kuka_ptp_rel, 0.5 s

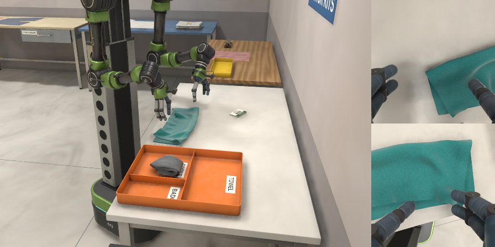R joints 1 -13 123 43 -108 84, 391 -150 99, 19 4 -98, 28 -96 2, 50, tips 0 -34 145, 12 33 147, -12 33 146. L joints 1 -14 125 40 -101 104, 374 157 97, 5 1 -100, 8 -100 -1, 99, tips 0 59 145, 12 -58 147, -12 -57 147. Torso joints 666. Base. Camera 1372 -1285 762, -55 72 -43, 80 61 0

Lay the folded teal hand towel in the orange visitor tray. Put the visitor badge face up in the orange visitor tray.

R: PTP_REL {A1 -8.99, A2 2.99, A3 -4.34, A4 -0.67, A5 1.28, A6 6.08}
R: GRIP(50.0)
L: PTP_REL {A1 6.03, A2 12.72, A3 -15.60, A4 1.48, A5 -4.85, A6 -6.93}
L: GRIP(99.8)
